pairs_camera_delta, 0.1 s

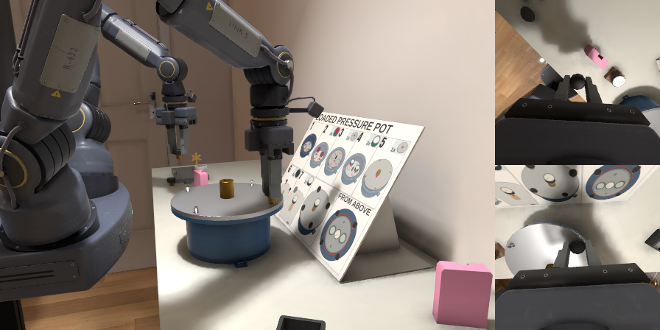R 45 45 694, 4 98 21, 28 19 -94, 29. L -197 -43 1057, 4 98 22, 88 7 -48, 29. Base. Camera 327, -3 -98 -21

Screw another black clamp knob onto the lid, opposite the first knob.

R: position x=-1 y=+3 z=+1 rotation rx=+0.0 ry=-0.1 rz=+0.2 grip=-9 | L: position x=+12 y=-3 z=-54 rotation rx=-0.4 ry=-9.5 rz=-1.6 grip=-9 | base forward=+0 left=+0 turn_left=+0.0
